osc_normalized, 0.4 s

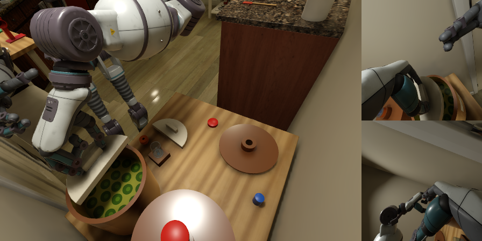R 411 -247 373, 56 80 21, 83 -54 -15, 119, tips 21 -14 152, 30 130 154, 6 130 155. L 597 -215 279, 8 4 -100, -37 93 1, 34, tips 21 -21 153, 22 -95 155, 9 -56 78. Base. Camera 916 -162 628, -52 36 -77, 67 74 -11

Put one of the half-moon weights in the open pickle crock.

[0.000, 0.000, 0.000, 0.000, 0.000, 0.000, -1.00, 0.000, 0.000, 0.000, 0.000, 0.000, 0.000, 0.000, 0.000, 0.000, -0.084, -0.094, -0.142, -0.006, 0.014, -0.166, 0.69, 0.000, 0.000, 0.000, 0.000, 0.000, 0.000, 0.000, 0.000, 0.000, 0.000, 0.000, 0.000]
